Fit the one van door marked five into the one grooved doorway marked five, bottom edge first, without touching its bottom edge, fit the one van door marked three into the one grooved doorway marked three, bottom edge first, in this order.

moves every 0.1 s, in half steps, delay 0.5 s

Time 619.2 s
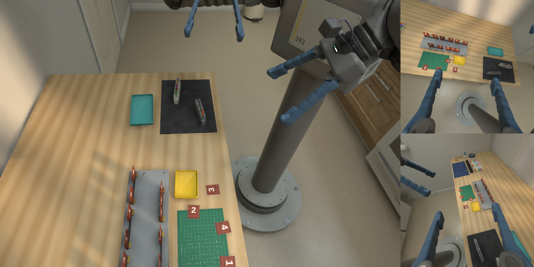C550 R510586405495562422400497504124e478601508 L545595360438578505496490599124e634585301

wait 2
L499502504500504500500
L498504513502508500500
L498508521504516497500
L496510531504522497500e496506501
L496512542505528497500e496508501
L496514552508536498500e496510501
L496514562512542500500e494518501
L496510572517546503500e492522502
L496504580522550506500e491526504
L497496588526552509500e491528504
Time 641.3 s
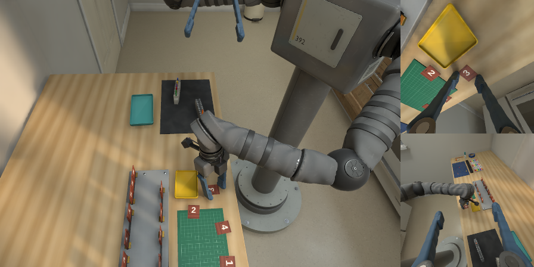C550 R511586406495562422400497504124e478601508 L518684346514598484574500568041e588624330

L505512507500410500500
L505512507502408498500
L504512507502408498500
L503512505502408498500
L504512507500408498500
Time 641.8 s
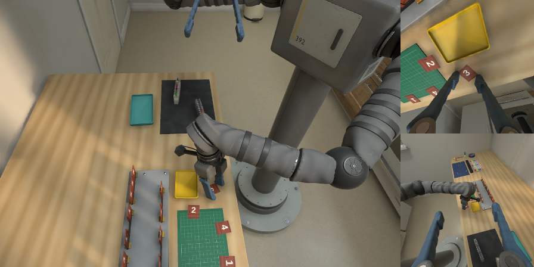C550 R511586406495562422400497504124e478601508 L518684347518598490545500589041e587621330

L504512507500408498500
L502512508502408498500
L499512506502408500500
L499512504502408500500
L497512505502408500500
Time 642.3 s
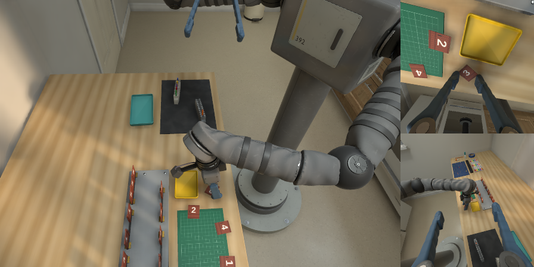C550 R511586406495562422400497504124e478601508 L518684349519598505475500597041e587618328

L497512505502410498500
L497512505502410500500
L496512503502410500500
L496512503502408500500
L496512501502408500500
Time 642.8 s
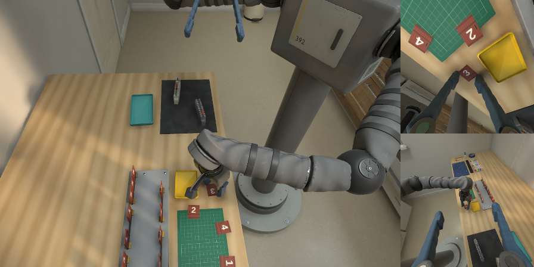C550 R511586406495562422400497504124e478601508 L517685350513598515425500567041e591617324

L496512501502408500500
L496512501502410500500e532512487
L496512501502418500500
L496512501502428500500
L498512500502446500500
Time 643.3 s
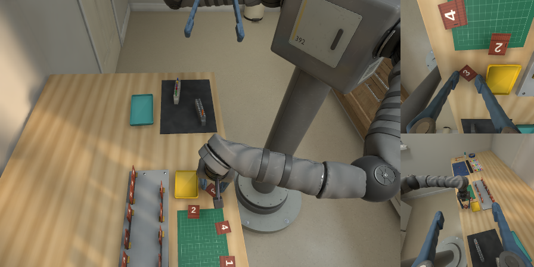C550 R511586406495562422400497504124e478601508 L516684350500598520400500501041e598616319

L500512500502462500500
L502512500500478502500
hold
L502512502500496500500
hold
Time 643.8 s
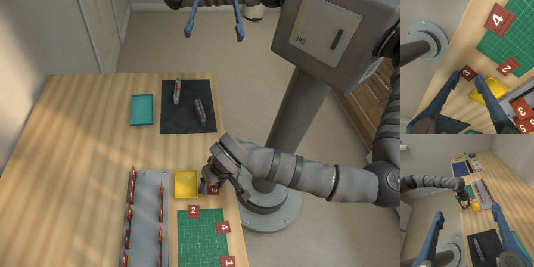C550 R511586406495562422400497504124e478601508 L514684350489598517416500445041e602616317

hold
hold
L502512502500500500490
L502510502500500500490
L502510502500500500490
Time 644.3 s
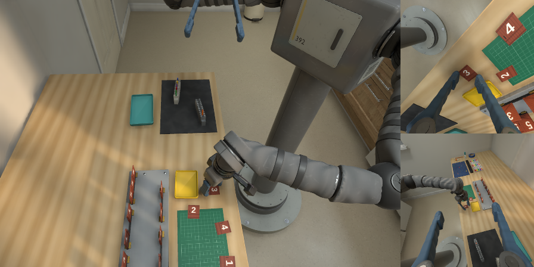C550 R511586406495562422400497504124e478601508 L514684350486598515424499435041e603616316

L502512502500498500490
L502510500500498500490
hold
hold
hold
hold
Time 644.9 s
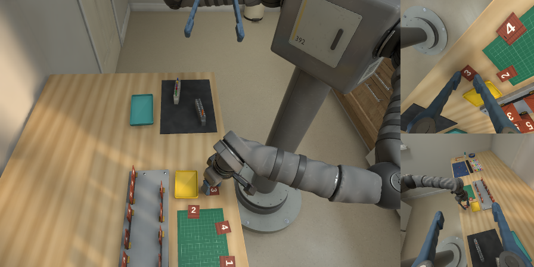C550 R511586406495562422400497504124e478601508 L514685350486598515424500435032e603616317

hold
L504508499
L506508501
L515508501
L525508501
L533508502
L539510502
L544510504
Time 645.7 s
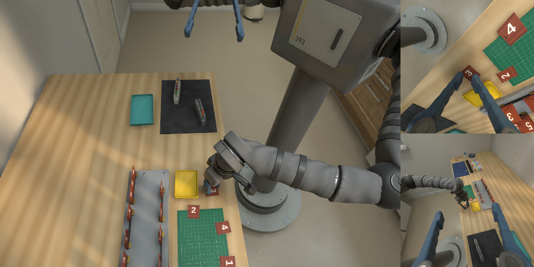C550 R511586406495562422400497504124e478601508 L514685350486598515424500435022e603616316

L545510503
L547510503
L547510503
L547510503
L543510502
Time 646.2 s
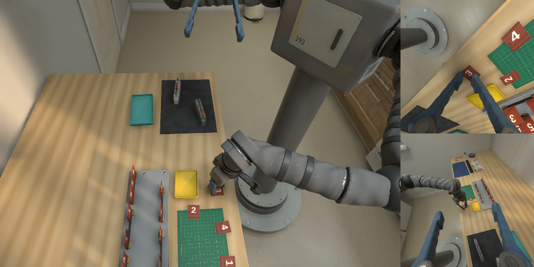C550 R511586406495562422400497504124e478601508 L519685350486598515425499434021e607617315

L537510501
L527510501
L519508502
hold
L508508500
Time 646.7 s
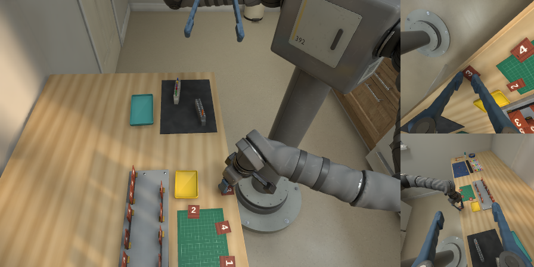C550 R511586406495562422400497504124e478601508 L528685351485598515425499434021e615617312

hold
hold
L504506499
L504504499
L504496499
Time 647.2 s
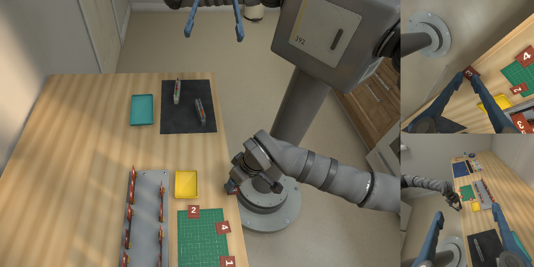C550 R511586406495562422400497504124e478601508 L532685351486598515425499434021e619616311

L504486499502498500530
L506480499503490504500
L506476499503478505500
L512484498504464509500
L515492495505452513500
L517498495507444517500
L517500493507440517500
L517500495507438517500
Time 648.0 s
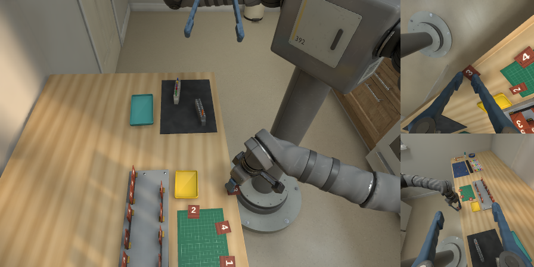C550 R510586405495562422400497504124e478601508 L532683351485598516426500433022e619615310

L517502495507438517500
L517506495507440517500
L515512493507444517500
L509518494507452515500
L505524497505458513500
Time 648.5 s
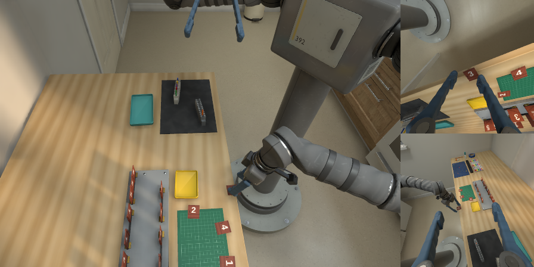C550 R511586405495562422400497504124e478601508 L536681350470595511456497410051e632617308

L502526498504468509500
L500524500502476508500
L498518500501486504500
L500510500500492502500
hold
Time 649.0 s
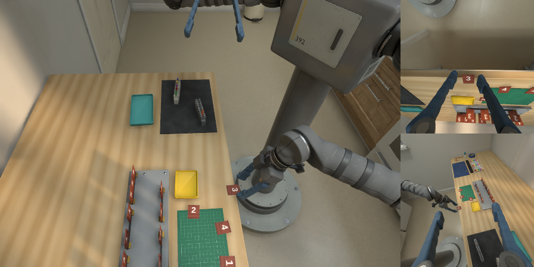C550 R511586405495562422400497504124e478601508 L539683349458591501493498400051e640620309

L500502498
hold
hold
hold
L500502502
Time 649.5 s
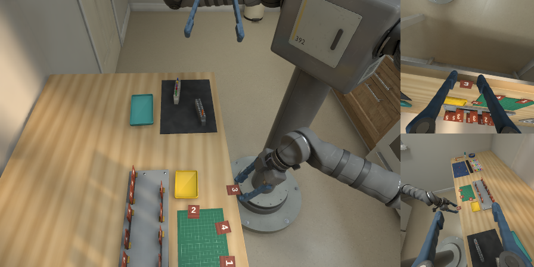C550 R511586405495562422400497504124e478601508 L539687349453588495510500401051e642625311

L500504502500500500478
hold
hold
hold
hold
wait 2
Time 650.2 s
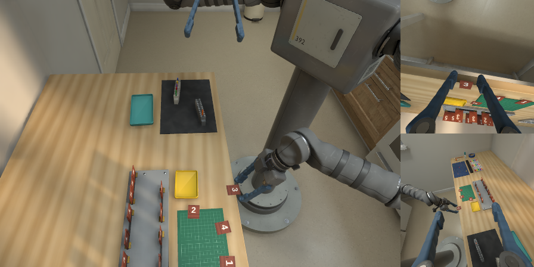C550 R510586405495562422400497504124e478601508 L539688349453588495511500401051e642625312

hold
L500498500
L500492500
L500482500
L500470498
L498454498498504500500
L493442497494508501500
L483434497488520502500
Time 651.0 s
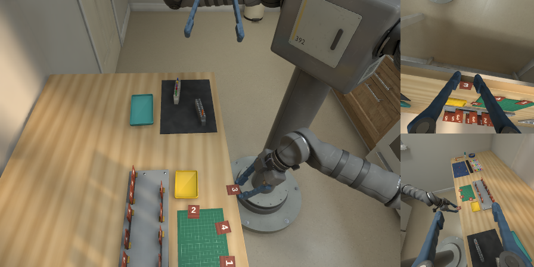C550 R511586405495562422400497504124e478601508 L539688349453588495511500401034e642625312

L470430494478536504500
L455434491469552508500
L444440487459566510500
L438448486453572511500
L436452484450576514500
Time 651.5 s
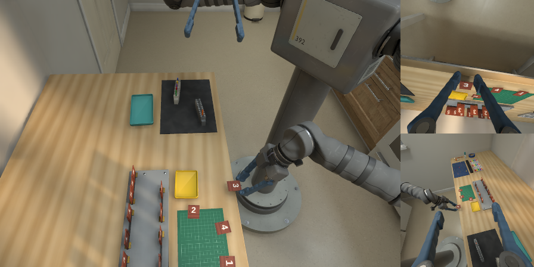C550 R511586405495562422400497504124e478601508 L538680349453588495508498400034e641622310

L436456486448576514500
L436460484445574513500
L436466486444572513500
L434470485442572514500
L436474484439570512500
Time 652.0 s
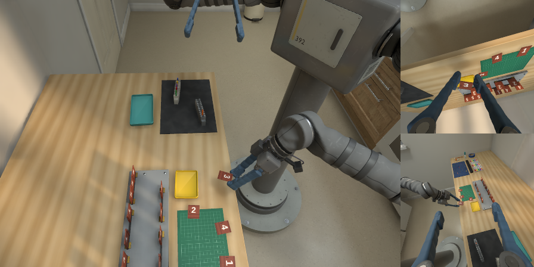C550 R510586405495562422400497504124e478601508 L527666346444583494463469412034e635615307

L436476484437568512500
L436480486435566513500
L436482486433566513500
L436486484431564514500
L436488486431562512500
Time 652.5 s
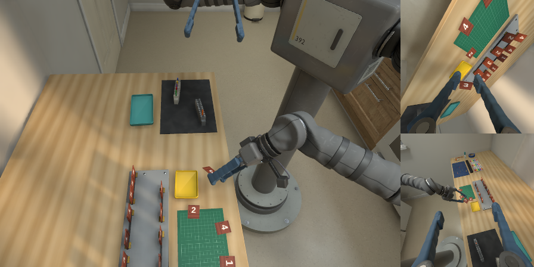C550 R511586405495562422400497504124e478601508 L514659343435576494434440456034e630612307

L436490486429560512500
L436492486427558512500
L436494486427556512500
L436496484425554513500
L436496484425554513500
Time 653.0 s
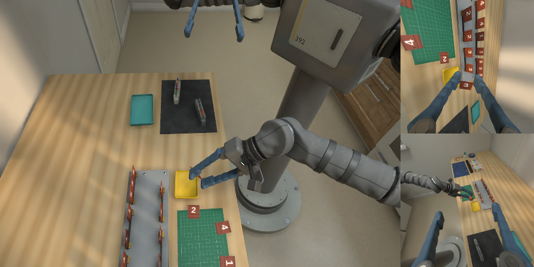C550 R510586405495562422400497504124e478601508 L501655340426567493433429522034e624609306

L438498484423550511500
L442500487427546511500
L449504490435540511500
L460508492451530508500
L474516493466520505500
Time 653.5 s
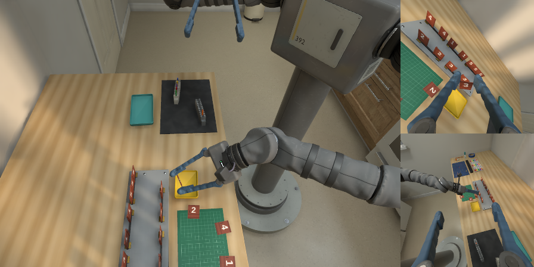C550 R510586405495562422400497504124e478601508 L486654336417556493464457583034e615604307

L487520496482510504500
L496520499
L498518500
L500512500
L500506500500500500500
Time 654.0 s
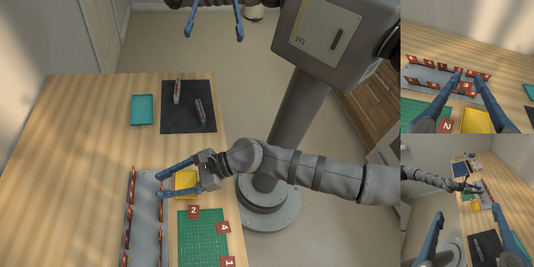C550 R511586405495562422400497504124e478601508 L476654333412548493489495599034e609602309

L500502500
hold
hold
hold
L500502500498500498500
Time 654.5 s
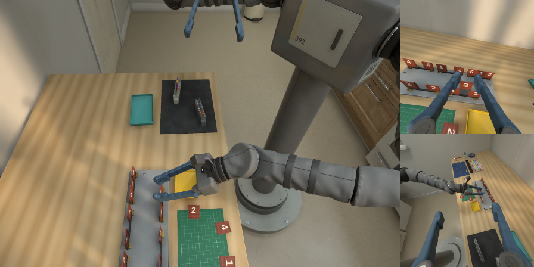C550 R510586405495562422400497504124e478601508 L475658333412547493492500600034e608604310

L498506500498502498500
hold
L498506500
L500506502
L500506502
L500508500
L500508500
hold
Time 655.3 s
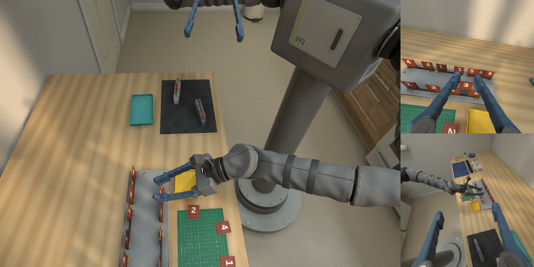C550 R510586405495562422400497504124e478601508 L474659333412547493493501600034e607604310

L500504500
hold
hold
L500504500
L500510500
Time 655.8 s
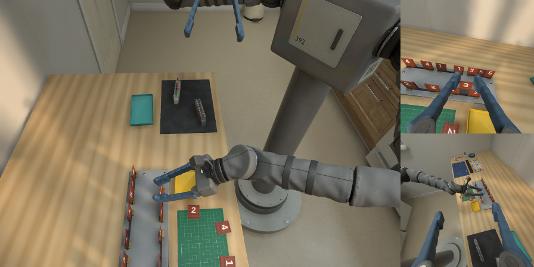C550 R510586405495562422400497504124e478601508 L474660333412547494493501600034e607605311

L500516500
L500522500
L500524500
L500524500
L500522500
L500518500498500500512
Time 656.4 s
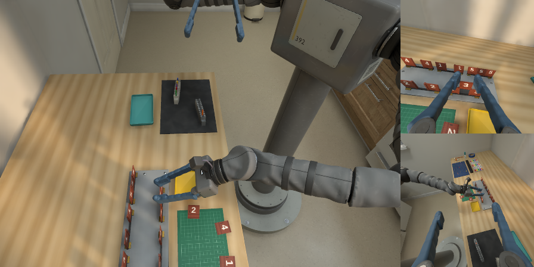C550 R511586405495562422400497504124e478601508 L474661333412547494493501600034e607606311

hold
hold
hold
hold
hold
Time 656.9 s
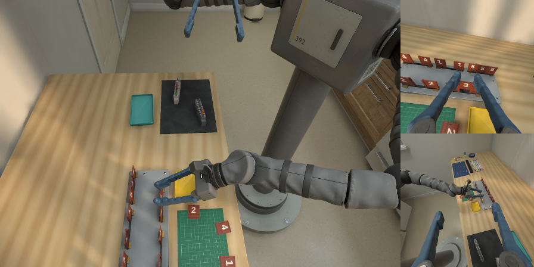C550 R511586405495562422400497504124e478601508 L474666333412547494493501600034e607610312

hold
hold
L502496500
L506488499
L512474500
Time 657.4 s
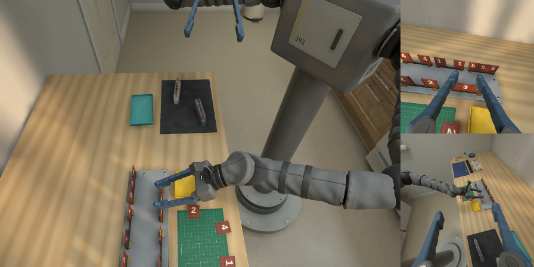C550 R511586405495562422400497504124e478601508 L474667333412547493493502600046e607610312

L518462500501500496534
L529446500500500492500
L537434503501500485500
L549426502502500477500
L558422505503500473500
L560422504502500471500
L558430505502500471500
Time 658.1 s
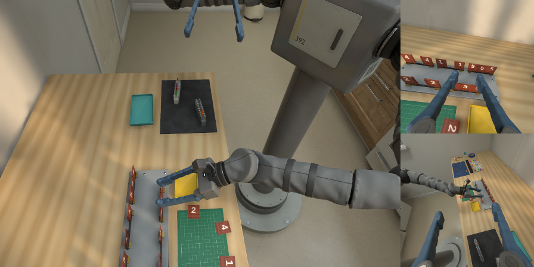C550 R511586405495562422400497504124e478601508 L477663333412548493493502600046e608608311

L544444504501500475500
L531462502500500482500
L517480503
L508490500
hold
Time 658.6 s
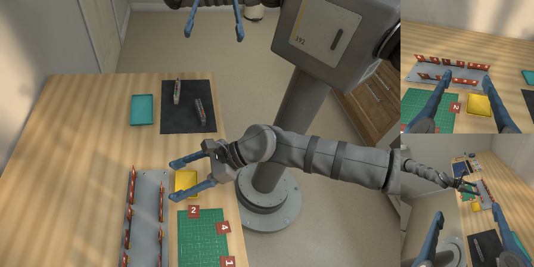C550 R511586405495562422400497504124e478601508 L487647334421561494493501600080e612586306

hold
hold
hold
hold
hold
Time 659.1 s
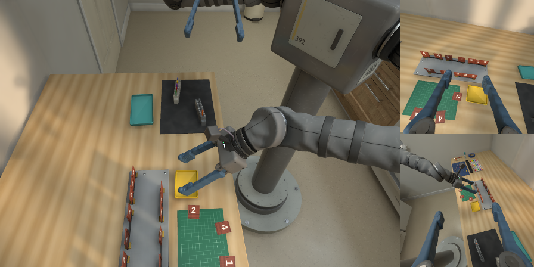C550 R511586405495562422400497504124e478601508 L493641335427568494493501600080e613572306

hold
hold
hold
hold
hold
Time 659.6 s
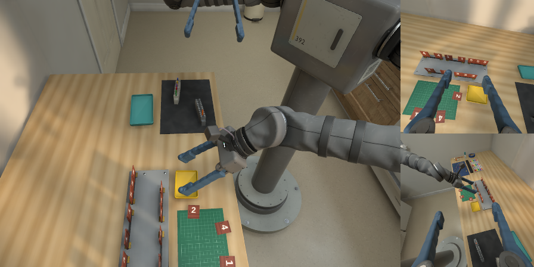C550 R511586405495562422400497504124e478601508 L493641335427568494493501600080e613572306

hold
hold
hold
hold
hold
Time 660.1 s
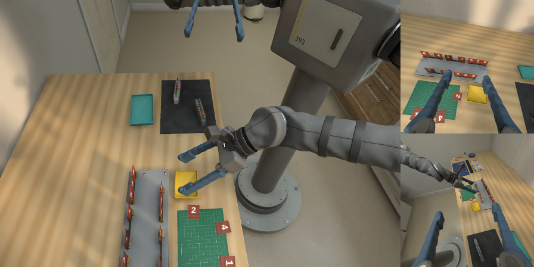C550 R511586405495562422400497504124e478601508 L493641335427568494493501600080e613572306

done
